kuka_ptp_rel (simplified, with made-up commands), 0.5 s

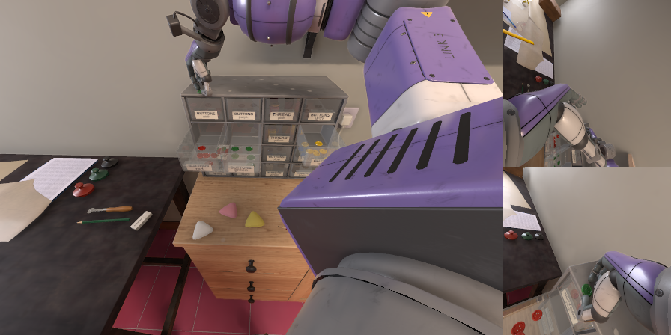R joints -30 125 56 92 -93 64 -135, 561 -316 331, 3 0 -100, 99 -16 3, 17, tips 17 24 107, 17 70 107, 6 44 74, -10 41 66. L joints 109 51 -20 140 -99 84 -18, 315 72 598, 30 -95 10, -91 -25 34, 96, tips 15 12 123, 21 -106 124, 4 -106 125, -13 -107 122. Torso joints 502. Camera 103 -59 498, 52 -53 -67, -71 -71 0

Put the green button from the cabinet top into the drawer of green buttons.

R: GRIP(8.1)
R: SET_thumb({thumb_x 1.1, thumb_y 4.7, thumb_z -0.1})
R: SET_index({index_x 1.1, index_y -8.9, index_z 0.1})
